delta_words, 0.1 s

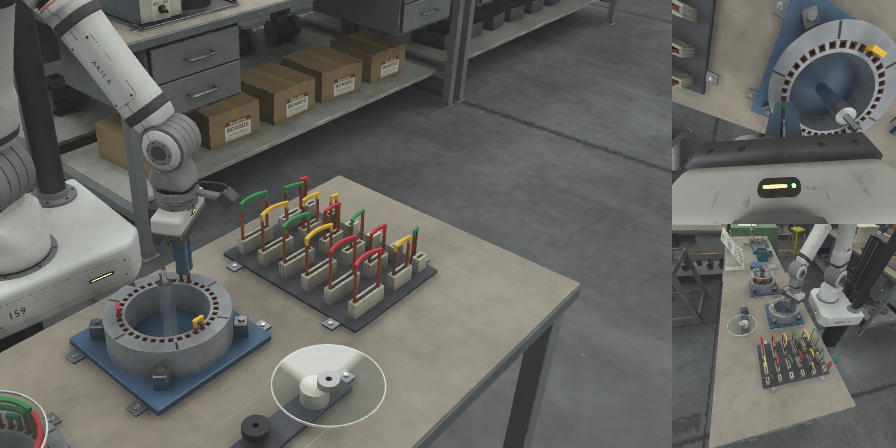R -226 722 999, 1 100 1, -19 1 -98, 4. Camera 1675, 2 54 84, 100 -3 0

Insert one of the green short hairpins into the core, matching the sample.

R down 15 tipaway 0 close 4
